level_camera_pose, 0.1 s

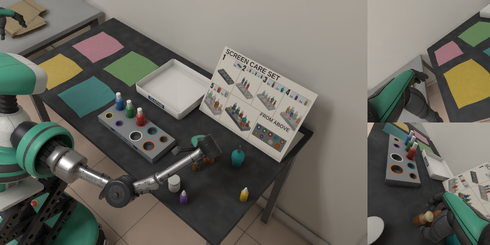R 57 1051 754, 0 100 0, -14 0 99, 47, tips 15 16 124, 24 78 125, 7 78 125, -10 40 66, -21 39 60. L -761 909 1347, 0 100 0, -56 0 -83, 96, tips 15 12 123, 21 -106 124, 4 -106 125, -13 -107 122, -28 -104 102. Base. Camera 1124, 1 75 66, 100 -1 0
R514763439500600500486500599047t500500500i500500500m500500500r500500500l500500500 L310727587500600500444500417096t500500500i500500500m500500500r500500500l500500500 B500500500

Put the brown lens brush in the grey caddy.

R514766438500600500486501599044t500502500i500499500m500499500
